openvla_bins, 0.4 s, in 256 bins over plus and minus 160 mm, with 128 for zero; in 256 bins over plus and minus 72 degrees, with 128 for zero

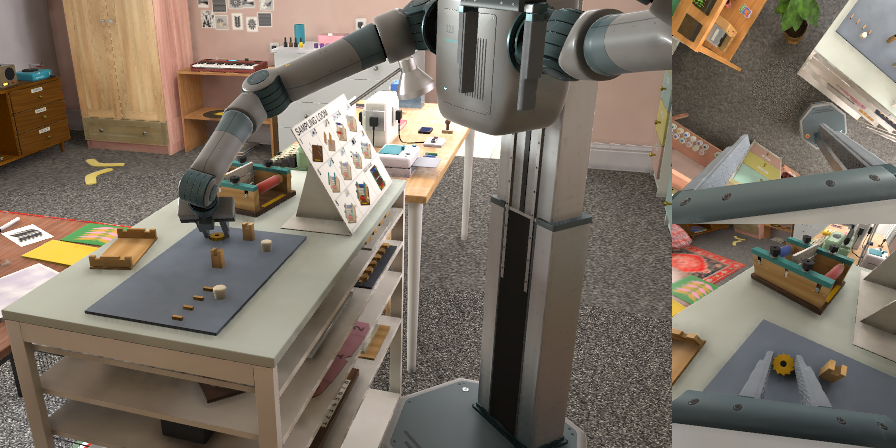R -304 21 1730, 0 39 92, 100 -3 1, 40. L 232 -192 990, 2 92 38, -44 -34 83, 128. Base. Camera 698, -2 -92 -38

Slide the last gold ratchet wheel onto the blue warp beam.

127 68 112 107 131 135 59 128 128 128 128 128 128 255 128 128 128
